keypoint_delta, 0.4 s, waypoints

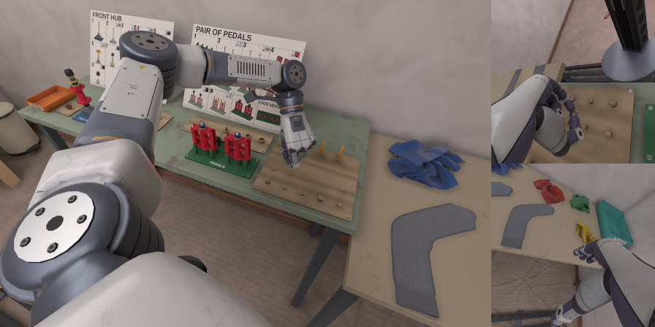R 574 280 -151, 0 100 0, 74 0 68, 96, tips 15 -12 123, 21 106 124, 4 106 125, -13 107 122, -28 104 102. L 118 474 464, 1 100 0, -26 0 96, 2, tips 18 -34 106, 18 -58 108, 6 -44 64, -10 -41 57, -22 -41 52. Base. Head 47 46. Camera 534, 0 72 70, 100 0 0

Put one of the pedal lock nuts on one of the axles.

R500500500t500500500 L405419537498500497496500505t500498498i501504498m500500500r500500500l501501500 B500500500
